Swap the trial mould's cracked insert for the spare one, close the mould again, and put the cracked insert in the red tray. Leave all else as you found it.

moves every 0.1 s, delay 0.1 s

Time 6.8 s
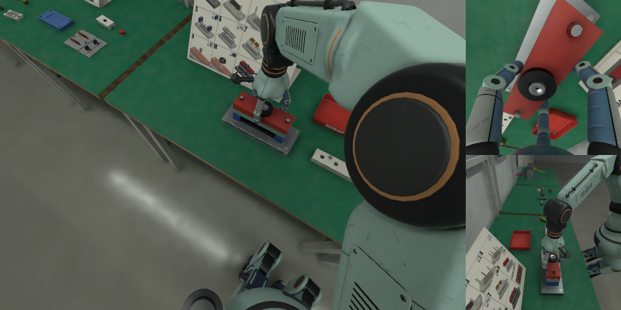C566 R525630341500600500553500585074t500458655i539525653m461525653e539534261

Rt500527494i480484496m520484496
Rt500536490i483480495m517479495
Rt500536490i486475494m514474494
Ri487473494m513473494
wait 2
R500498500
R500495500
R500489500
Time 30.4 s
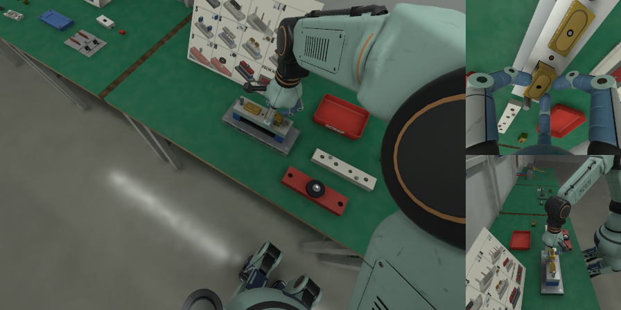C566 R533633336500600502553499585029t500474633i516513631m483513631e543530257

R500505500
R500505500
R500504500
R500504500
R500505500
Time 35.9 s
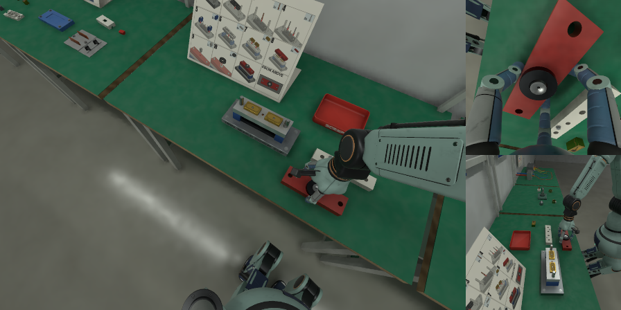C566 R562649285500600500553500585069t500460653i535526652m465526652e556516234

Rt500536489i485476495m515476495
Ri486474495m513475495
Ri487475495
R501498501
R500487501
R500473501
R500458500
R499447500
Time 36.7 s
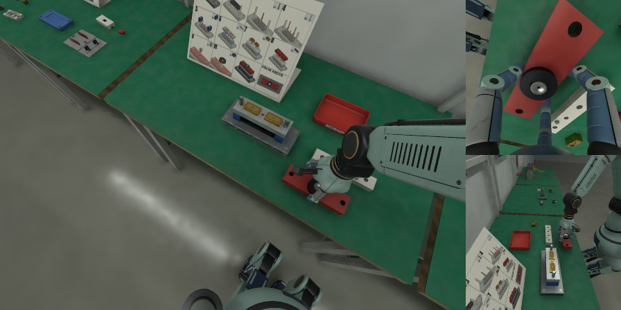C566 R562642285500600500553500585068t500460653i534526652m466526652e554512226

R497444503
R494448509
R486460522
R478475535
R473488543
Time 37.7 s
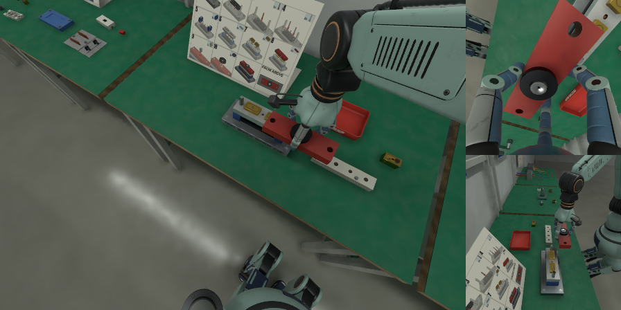C566 R541615317500600500553500585068t500461653i534526652m466526652e547517240

R473498542
R475498538501499500500
R479500532
R483503526
R490507516
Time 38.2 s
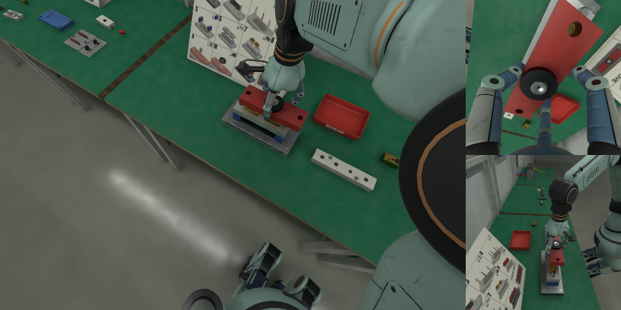C566 R527616337501600500553500585068t500461653i534526652m466526652e540529256

R496510507
R499506501
hold
hold
hold
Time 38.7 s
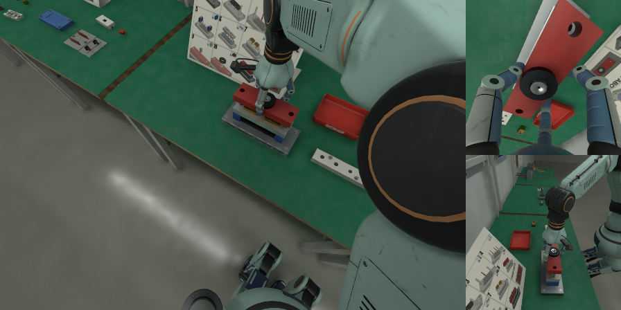C566 R525620340500600501553499585068t500461653i534526652m466526652e539531258

hold
R500498500500500501500
R500498500499500502500
R500500500
R500502500
R500503499
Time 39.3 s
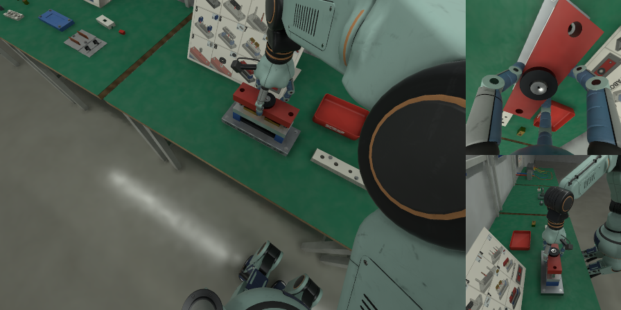C566 R525621341499600500553501585068t500461653i534526652m466526652e540531258

R501503499
R501503499
R500504500
R500504500
R500503500
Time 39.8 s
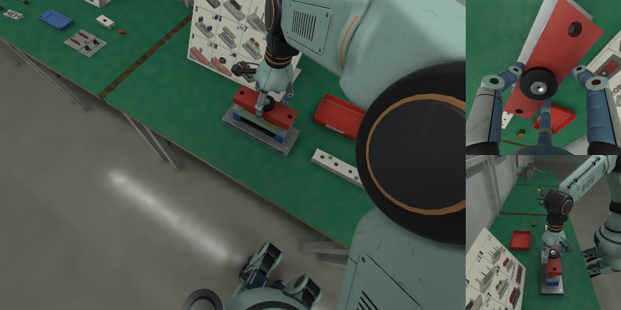C566 R525624341499600500553501585068t500461653i534526652m466526652e540532259

R500503499
R500503499
R500503500
R500503500
R500503500
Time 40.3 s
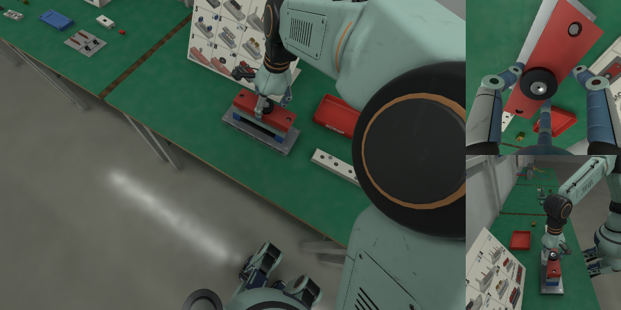C566 R525627341499600500553501585068t500461653i534526652m466526652e540533260

R500503499
R500503499
R500503500
R500503500
R500504500
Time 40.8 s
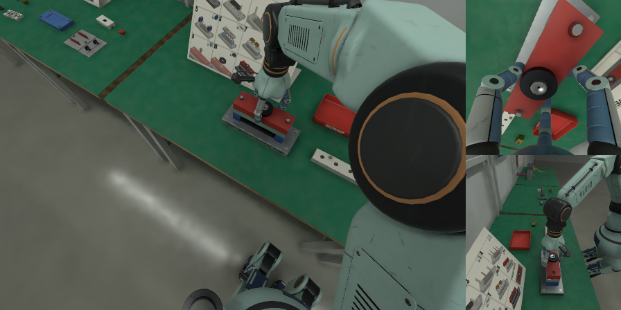C566 R525630341499600500553501585068t500460653i534526652m466526652e540534261

R500505500
R500498500
hold
hold
hold
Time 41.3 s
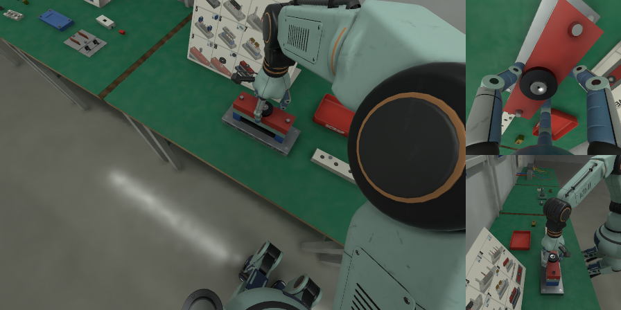C566 R525630341499600500553501585068t500460653i534526652m466526651e540534261

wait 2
R500500500t500514497i489486498m511486498
Rt500504499i498496500m502496500
Rt500499500i502501500m498501500
Rt500497500i504502500m496502500
Rt500494499i507503499m493503499
Rt500483498i520507497m479507497
Rt500472496i531512495m469512495
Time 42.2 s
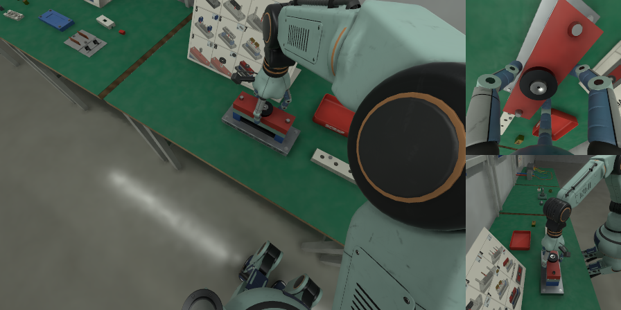C566 R525630341499600500553501585087t500450652i543530651m457530651e540534261

Rt500470496i529512496m471512496
Rt500480496i517507497m483508497
Rt500489497m494503498
Rt500494498
hold
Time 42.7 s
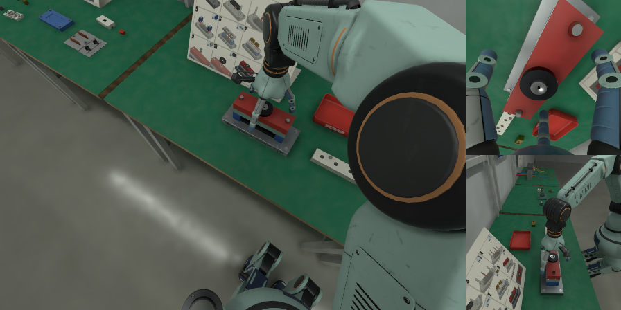C566 R525630341499600500553501585142t500418647i570541647m430541647e540534261

R501494499t500511500i491495500m508494500
R502482499t500513500i490494500m511493500
R510475497t500511499i492495499m510494500
R525477492t500507499i492495499m510494500
R539484487t500506500i491495500m510494500
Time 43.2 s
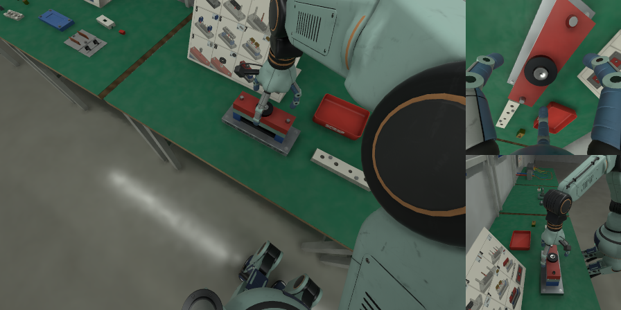C566 R531621339499600500553501585119t500432647i558534647m443533647e542530257

R547492485t500505500i490494500m510494500
R550498484t500506500i490494500m510494500
R550500484t500507500i490494500m510494500
R550500484500501499500t500508500i490494500m510494499
R549500485t500509500i490494497m510494495
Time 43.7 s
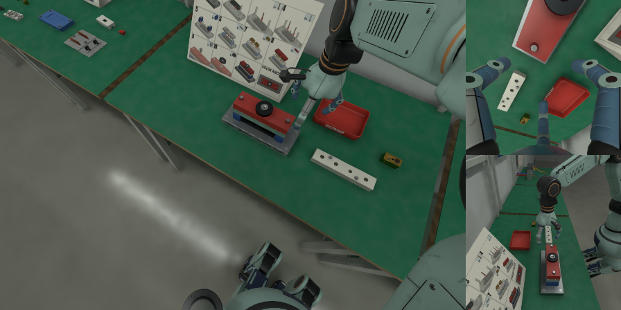C566 R558619330499600500553500585088t500442647i543525647m458524646e553524249

R549500485t500509500i490494493m510494491
R550499484t500509500i490494489m510494488
R549500484t500511496i495497494m504498494
R549500484t500512492i496498494m503498495
R549500485t500512489i497499496
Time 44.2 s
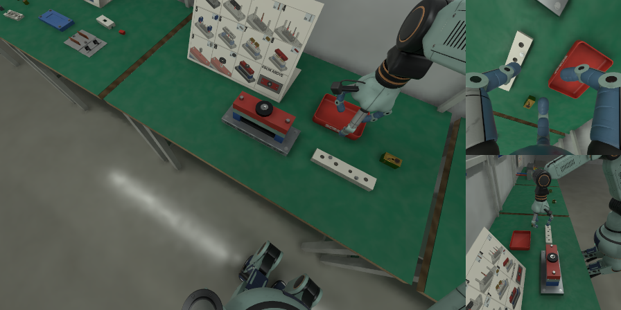C566 R585619322499600500553501585057t500459643i530517637m471517635e562523244

R549500485500501499500t500509494i497498498m504498498
R550500484t500511498i488493494m512493494
R549500484t500498502i500500499m499500500
R549503485t500498496m496502501
R547509486t500497497
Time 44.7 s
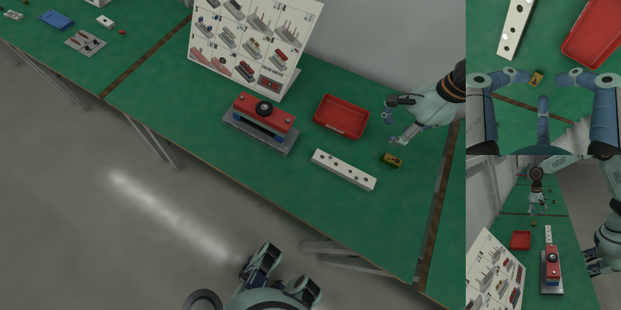C566 R613620313499600500554500584045t500467637i525515632m475514632e572526243

R541519487
R529532491500501499500t500500499
R517537496
R507536498
R501531499500500499500
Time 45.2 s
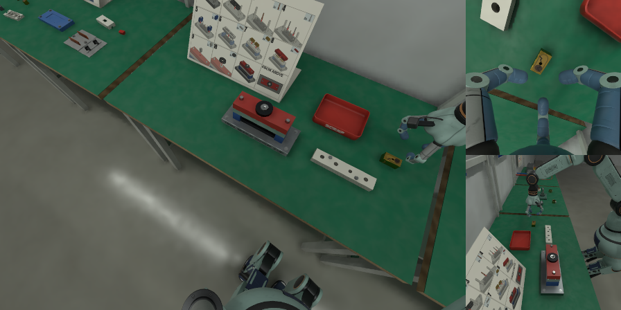C566 R626636309499600500555500584049t500467633i528516633m472516633e580533246

R500524500
R500515501
hold
R499501500
hold
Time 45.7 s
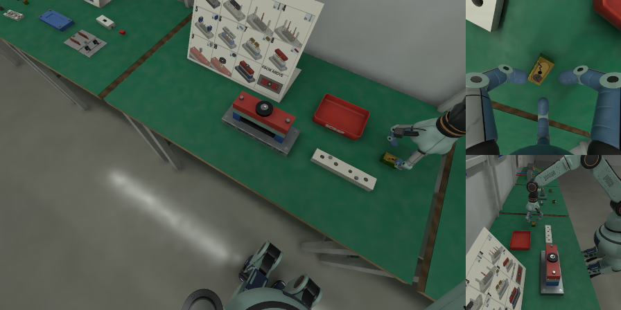C566 R626643309500600500555500584049t500467633i528516633m472516633e581536248

R500500500
R500503500
R500510500
R500516500
R500517500
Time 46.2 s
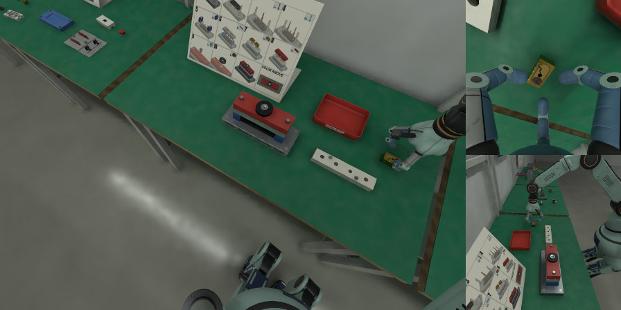C566 R626647309500600500555500584049t500467633i528516633m472516633e582538249

R500516499
R500513500
R500509500
hold
hold
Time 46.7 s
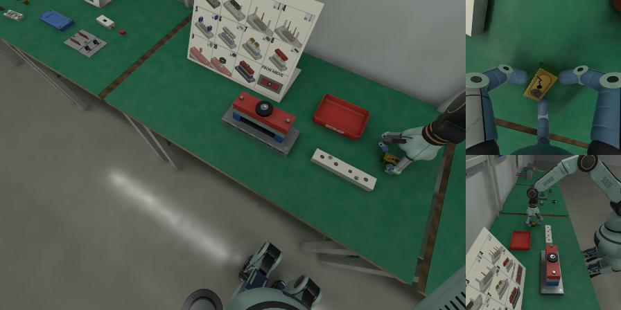C566 R626653309500600500555500584049t500467633i528516633m472516633e584540251

hold
Rt500505499i496497500m505498500
hold
Ri495497500m505498500
Rt500504500i495497500m504497500
Rt500506500i495497499m500499499
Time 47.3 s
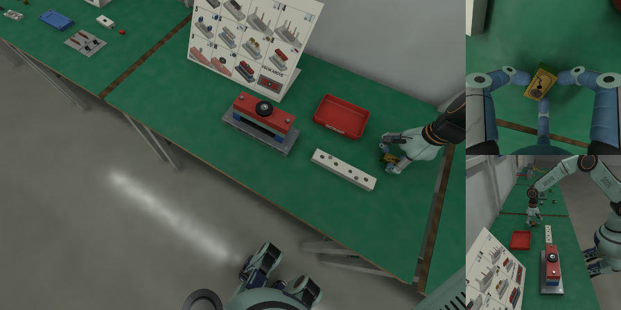C566 R626653309500600500555500584039t500472632i524514633m477514633e584540251

Rt500501500i495497499
Ri495496500m499500500
Ri495496499
Ri499498498m501499499
Rt500504498i496496496m504497497
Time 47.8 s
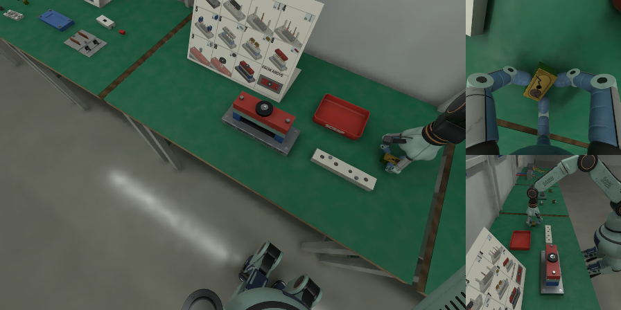C566 R626653309500600500555500584036t500473633i519513634m476514633e584540251

Rt500507497i493494495m508495496
Rt500508496i492494494m508495496
Ri493494495m505495497
Rt500508496i495493496m504495498
Ri496493497m503494498
R500494500t500508497
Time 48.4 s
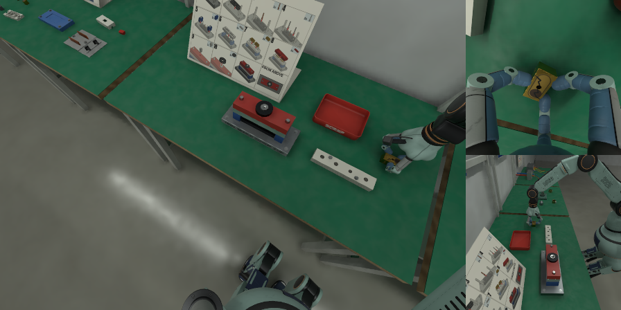C566 R626653309500600500555500584030t500474632i515513631m482513631e584540251

R500483500i497492497m502494498
R497473503
R492466510
R486470519
R478483530499499500500
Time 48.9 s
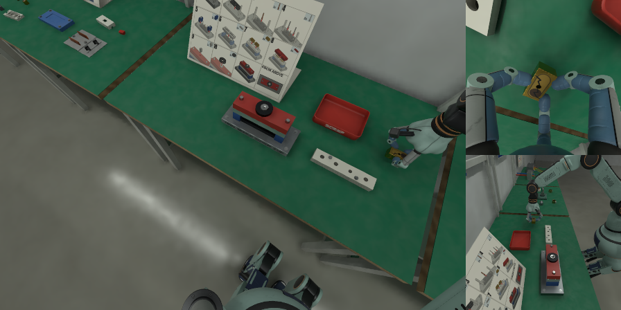C566 R624640312500600500555500584029t500474633i515512631m482513631e579535249

R473495537t500508496i498491497m501493498
R472499539500499500500
R472500539
R472500538501499500500
R472500538
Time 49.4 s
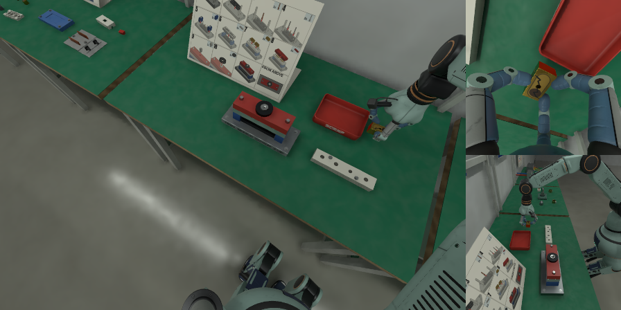C566 R609638332501600500553500585029t500473633i515512632m482512631e574543260

R473499535500499501500t500509495i500491497m501494498
R477500531
R481503527501499500500
R486507520
R491511511m500493499
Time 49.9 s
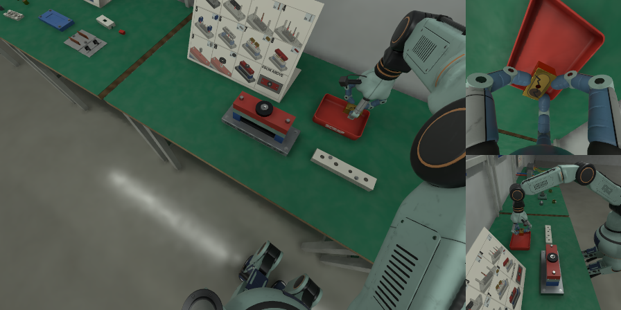C566 R596639349500600500552500586029t500473633i515511632m482512631e569555270

R496510505
R499505502
hold
hold
R502506499500499500500
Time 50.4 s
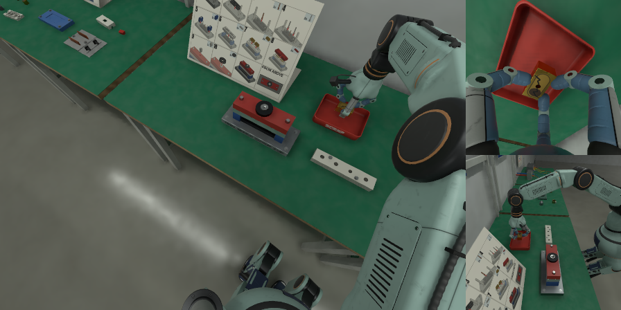C566 R595643351500600500552500586029t500473633i515511632m481512632e569557271

R503513499
R502516499
R501515499
R500512500
R500509500
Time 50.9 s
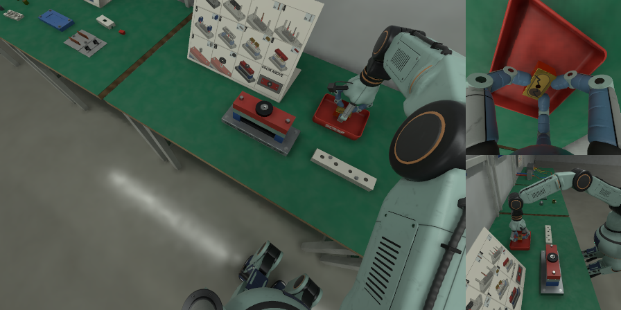C566 R596650351500600500551500586029t500473633i515511632m481512632e570560272

hold
R500501500
hold
hold
Rt500505497i500497499m500497499
R500499500t500501500i499500500m501500500
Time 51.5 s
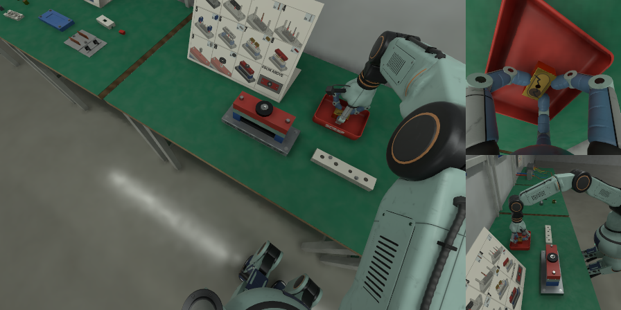C566 R595652351500600500551500586030t500473633i516511632m481512632e570561273

R500498500t500498500i502501500m498501500
R500495500t500496500i504502500m496502500
R500484500t500493502i513506503m489505503
R500473499t500488509i523511514m480510514
R499462497t500474513i529515514m474514514
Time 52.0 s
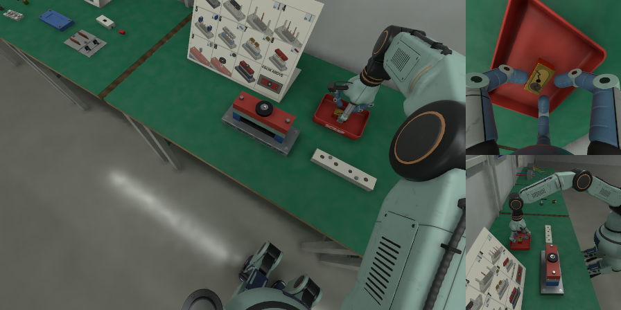C566 R596645351500600500551500586053t500464637i528518638m471517637e569558271

R498455495t500472510i526514509m475514509
R497456493t500481504i517509502
R496461491m492505500
R497468492
R498475493
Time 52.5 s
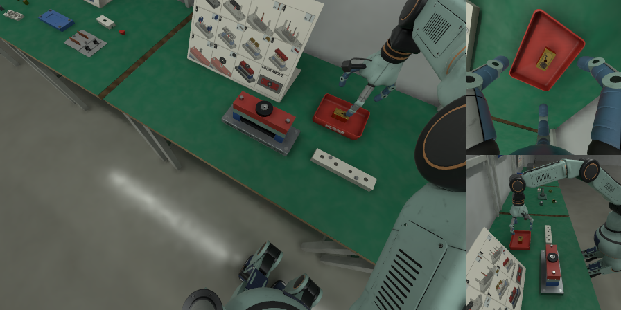C566 R594623347500600501551499586110t500437647i554532646m446531646e567546265

R499487497
R499496499
hold
hold
hold
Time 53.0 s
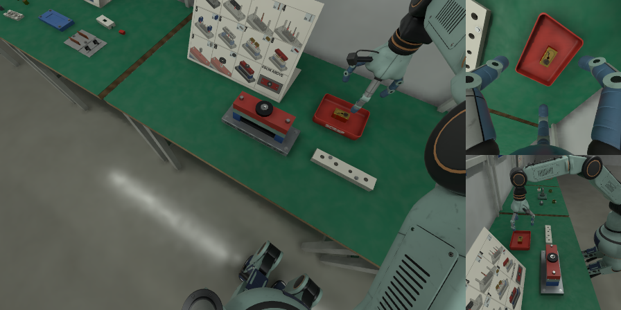C566 R594619346500600500551500586110t500437646i555532646m446532646e567544264

hold
hold
hold
hold
hold
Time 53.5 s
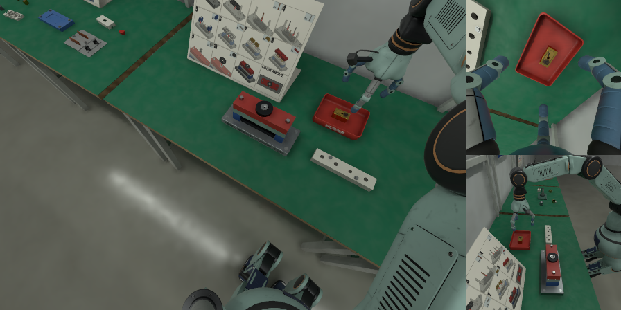C566 R594619346500600500551500586110t500437646i555532646m446532646e567545264

done
